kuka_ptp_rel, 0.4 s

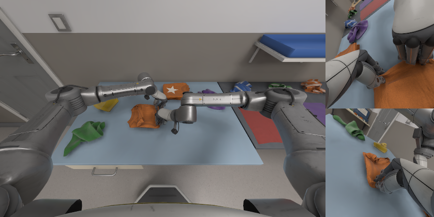R joints 65 47 -79 113 -141 38 -136, 515 19 781, 13 18 -97, 56 80 23, 0, tips 18 49 133, 28 59 137, 5 47 131, -11 51 131. L joints 67 37 -71 95 79 -60 -11, 635 26 781, -3 19 -98, -17 96 20, 2, tips 16 -36 135, 26 -55 136, 7 -55 137, -11 -52 131. Torso joints 645. Base. Head 0 48. Camera 133 -1 1342, 67 0 -74, 0 -100 0

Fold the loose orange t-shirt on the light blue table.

R: PTP_REL {A1 0.69, A2 0.00, A3 0.00, A4 0.17, A5 0.83, A6 0.43, A7 0.00}
L: PTP_REL {A1 -0.03, A2 0.57, A3 0.49, A4 0.64, A5 0.29, A6 0.14, A7 -0.07}
L: GRIP(0.6)
L: SET_thumb({thumb_x 0.0, thumb_y -1.1, thumb_z 0.0})
L: SET_index({index_x -1.0, index_y 1.4, index_z -0.4})
